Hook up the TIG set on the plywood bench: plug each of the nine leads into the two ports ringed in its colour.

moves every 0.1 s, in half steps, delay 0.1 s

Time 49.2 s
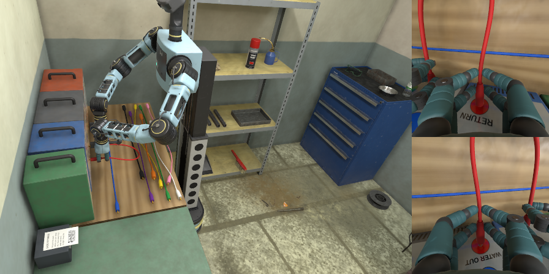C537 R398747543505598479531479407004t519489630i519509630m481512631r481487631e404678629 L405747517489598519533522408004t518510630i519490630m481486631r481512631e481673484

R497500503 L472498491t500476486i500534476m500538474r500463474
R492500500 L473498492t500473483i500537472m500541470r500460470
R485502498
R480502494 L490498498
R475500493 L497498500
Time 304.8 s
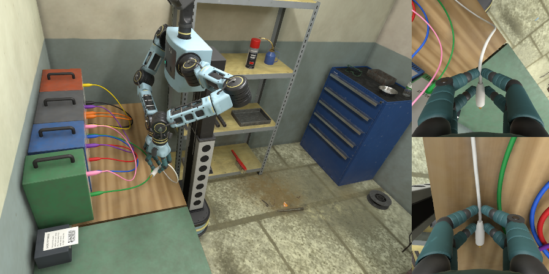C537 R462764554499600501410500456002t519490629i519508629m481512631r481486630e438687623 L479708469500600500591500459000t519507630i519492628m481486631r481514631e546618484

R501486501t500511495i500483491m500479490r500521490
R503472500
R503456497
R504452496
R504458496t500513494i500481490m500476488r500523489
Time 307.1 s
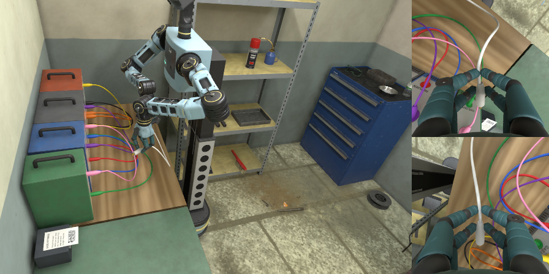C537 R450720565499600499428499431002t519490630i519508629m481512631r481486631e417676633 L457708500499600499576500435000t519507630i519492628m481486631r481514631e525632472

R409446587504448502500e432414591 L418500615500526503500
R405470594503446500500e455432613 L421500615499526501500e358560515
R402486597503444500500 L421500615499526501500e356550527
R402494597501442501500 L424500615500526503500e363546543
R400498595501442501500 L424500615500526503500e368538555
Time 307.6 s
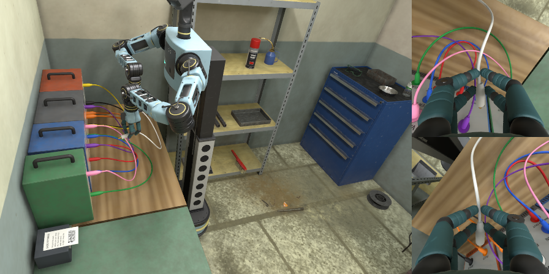C537 R430710583498600500461499408002t519490629i519508629m481512631r481487631e403658654 L439709524498600498562500421000t519507630i519492628m481486631r481514631e494647473

R400500595501444501500e520456618 L422500613500524503500
R400504595503446503500e531466610 L422500613500524503500
R400506595503448503500e536466598 L421500612500522503500
R402510594503450503500 L422502610501522501500
R401512590501452501500 L420504605501522501500
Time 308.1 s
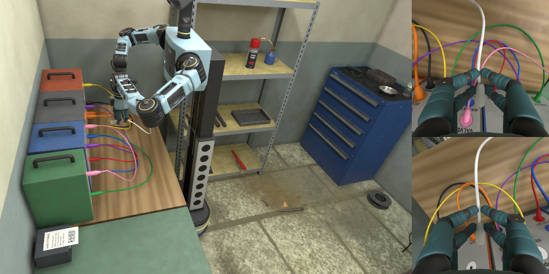C537 R407710604497600499503499400002t519490629i519508629m481512631r481487631e408649681 L420709550497600498546499411000t519507630i519492628m481486631r481514631e466654488

R401514581501456501500 L419510595500520503500
R404520559501464501500 L421522568501516504500
R414522534501476501500 L427534536501510504500
R435520509500486503500 L443534506
R458516493 L462528492
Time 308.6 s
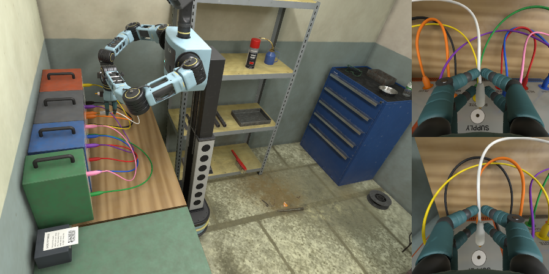C537 R385714621497600498533499406002t519490629i519508629m481512631r481487631e413644691 L402713569496600498533499406000t519507630i519492628m481486631r481514631e450655508

R481508491 L482516489
R495502494501500501500t500523486i500466475m500462473r500538474 L496506496501500501500
Rt500518490i500473483m500469481r500531482
Rt500513494i500481490m500476488r500523489 L504500499
Rt500511495i500483491m500479489r500521490 L503500497
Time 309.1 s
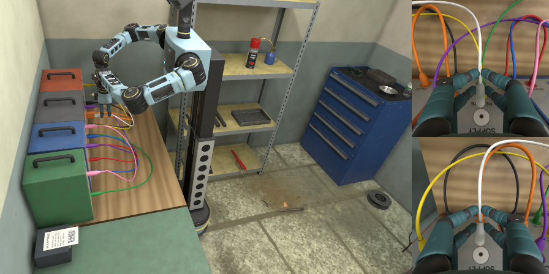C537 R379717620497600499536500407002t519490629i519508629m481512631r481486631e412645689 L397716568496600498533500405000t519507630i519492628m481486631r481514631e449656511

hold
hold
R504498496
R506498495 L504498496
L503498494
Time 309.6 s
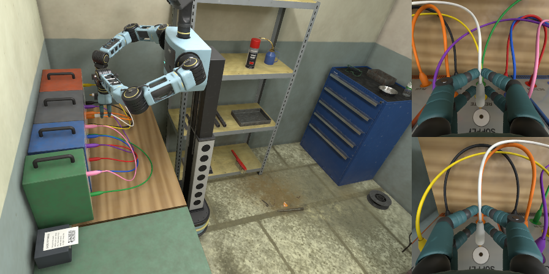C537 R379717620497600499536500407002t519490630i519509629m481513631r481486631e412645689 L397717568495600498533500405000t519507630i519492628m481486631r481514631e449656511

L503500494
R503498497
hold
L504498499
hold
L501498499
R494498497 L493498496
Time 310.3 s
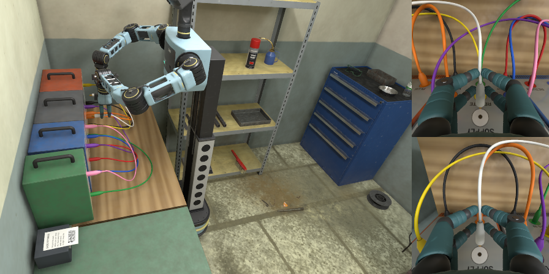C537 R379717619497600499536500407002t519490630i519509629m481513631r481486631e411645689 L397717567495600498533500405000t519507630i519492628m481486631r481514631e450656510

R486498494500500503500 L485498492
R475498491 L476498489
R472498488 L472498488500502503500
R476498489500500503500 L476498489
R482498492 L482498489
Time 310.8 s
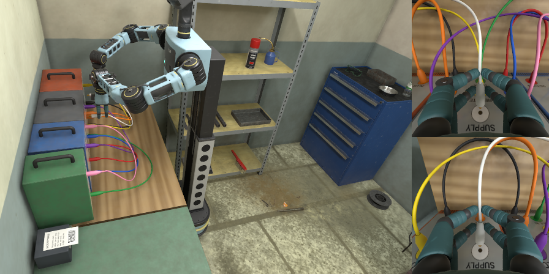C537 R375717618496600499536500407002t519490630i519509629m481513631r481486631e410646686 L393717566495600498532500405000t519507630i519492628m481486631r481514631e449656511

R488498492 L488498492
R489498494 L488498492
L486498494
L485498492
L481498491
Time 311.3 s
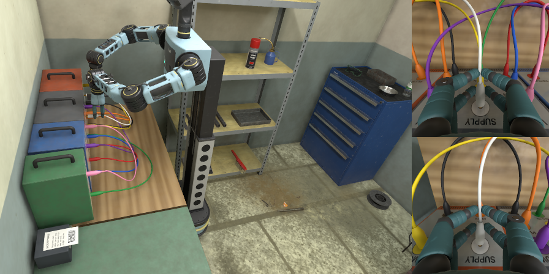C537 R371717617495600498536500407002t519490630i519509629m481513631r481486631e409646684 L389716564495600498532500405000t519507630i519492628m481486631r481514631e448655513

L478498488
L476500489
R497500497 L475498488
R492500494 L475498488
R485500492 L483500491
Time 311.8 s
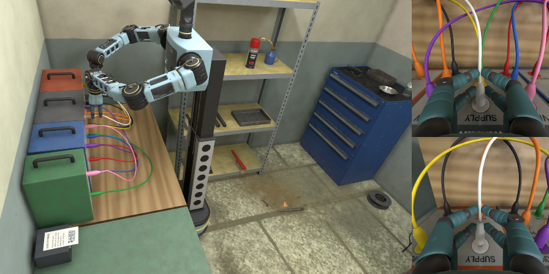C537 R372716617494600498536500407002t519490630i519509629m481513631r481486631e409647684 L386716563495600498532500405000t519507630i519492628m481487631r481514631e447654515

R481500491 L492500494
R475502491t500513495i500481490m500476488r500523489 L497500497
R471502489t500515493i500477487m500472485r500527486 L497500497
R474500489t500518490i500473483m500468481r500531482 L497500497
R475498491t500521488i500469479m500465477r500535478
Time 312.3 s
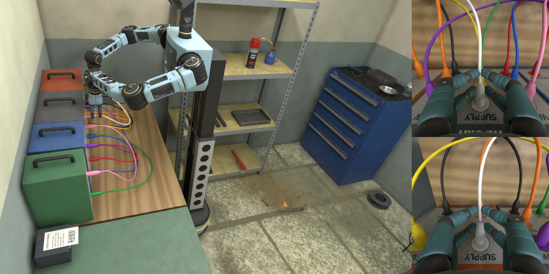C537 R369717616496600499536500407002t519490630i519509630m481513631r481486631e408647682 L387716563495600498532500405000t519507630i519492628m481487631r481514631e447655515

R483498494t500523486i500466476m500462473r500538474e495492494
R490498495t500525484i500463472m500459469r500541470 L499500499
R499498499
R503500500 L501500499
R506500500 L504500499
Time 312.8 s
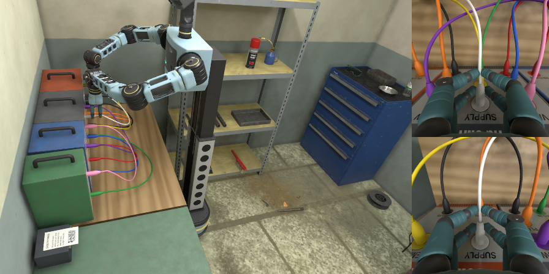C537 R368716616495600499536500407002t519490630i519508629m481512631r481487631e407646681 L387716563495600498532500405000t519507630i519492628m481487631r481514631e447655514

hold
L504500499
R504498499
hold
Rt500521488i500469479m500465477r500534478
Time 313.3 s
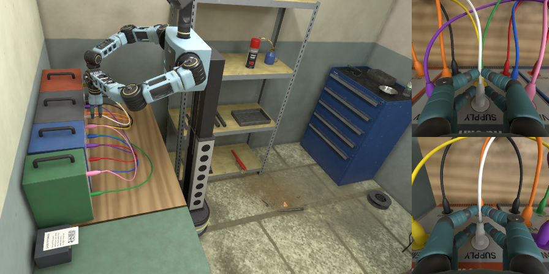C537 R369716616495600498536500407002t519490630i519508629m481512631r481487631e407646683 L387716563494600498532500405000t519507630i519492628m481487631r481514631e447655514

Rt500515492i500477486m500472484r500527485
Rt500511495i500483491m500478489r500521490
R506498500
R507498502
Rt500513494i500480490m500476488r500523488
Rt500515492i500477486m500472484r500527485
Rt500518490i500473483m500468481r500531482
Rt500521488i500469479m500465477r500534478
Rt500523486i500466476m500462473r500537474
R504498502t500526484i500464472m500459469r500540470 L501500499
R501498499r500540471 L497500497
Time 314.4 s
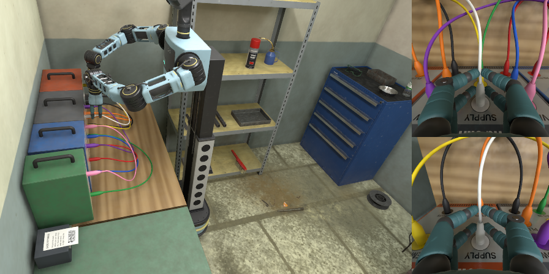C537 R369716616495600498536500407002t519490630i519508629m481512631r481487631e408646683 L387716563494600498532500405000t519507630i519492628m481486631r481514631e447655514

R499498499t500522486i500467476m500462473r500537475 Lt500478486i500531478m500537475r500463475
Rt500509495i500483490m500479488r500521489 Lt500492495i500515492m500521489r500478489
R501500499t500493500i500505500m500501498r500499499 L500500497500500500500t500509500i500494501m500500498r500500498
R503500500t500488502i500514502m500510500r500491501 L501500499t500515502i500485503m500491501r500508501
R506494500t500486502i500517502m500511500r500490500 L503494500t500516502i500482504m500490501r500509501
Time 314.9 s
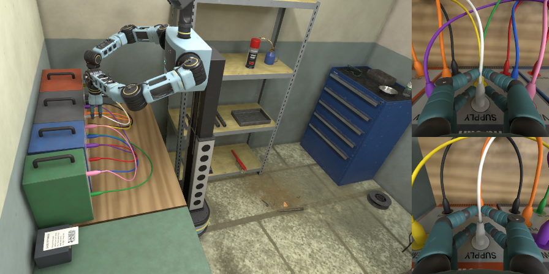C537 R369717616495600498536500407006t519487629i519509629m481514630r481485631e408646682 L387716563495600498532500405006t519512629i519490628m481485630r481516630e447655514

R506484500t500492502i500512502m500510501r500491501 L506482500t500509501i500488502m500491501r500509501
R508466500i500505500m500504500r500496500 L511460498t500502500i500496500m500496500r500504500
R513446502i500501500m500500501r500499500 L520436495m500499500r500501500e498472480
R531434507t500501500m500499500r500501500 L543428487m500501500r500499500
R556430511m500499500 L576434476
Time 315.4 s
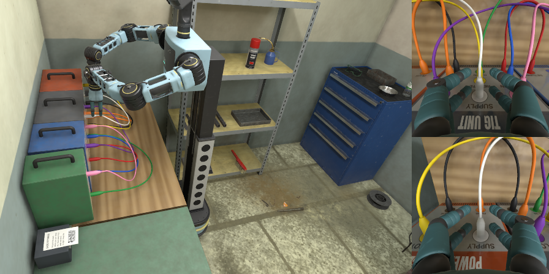C537 R370710616494600498536500407030t519477632i519523631m481524631r481477631e408644684 L388709563494600498532500405030t519523631i519477631m481476631r481524631e447652512

R576440514 L597448467m500501500
R580450516 L602458465
R570466514 L587470471
R551478510 L562480478
R530488505 L537490487
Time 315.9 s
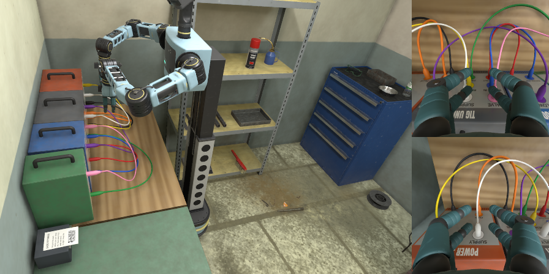C537 R385699620494600498536501407029t519477632i519523631m481523631r481478631e413640692 L407698557493600498532501405029t519523631i519477631m481477631r481523631e455650497

hold
hold
hold
hold
hold
hold
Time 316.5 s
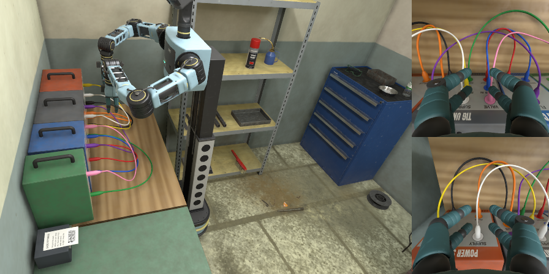C537 R387698620495600498536500407029t519477632i519523631m481523631r481478631e414639693 L410698556495600498532500405029t519523631i519477631m481477631r481523631e457650495

hold
hold
L503500500
hold
hold
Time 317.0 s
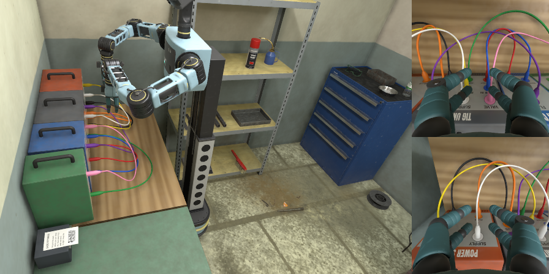C537 R387698620495600498536500407029t519477632i519523631m481523631r481478631e414639693 L410698556495600498532500405029t519523631i519477631m481477631r481523631e457650495

L503498500
hold
hold
hold
hold
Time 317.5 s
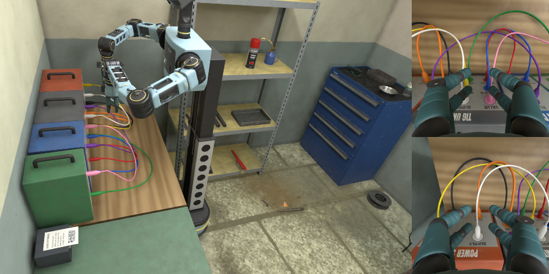C537 R387698620495600498536500407029t519477632i519523631m481523631r481478631e414639693 L410698556495600498532500405029t519523631i519477631m481477631r481523631e457650495

done
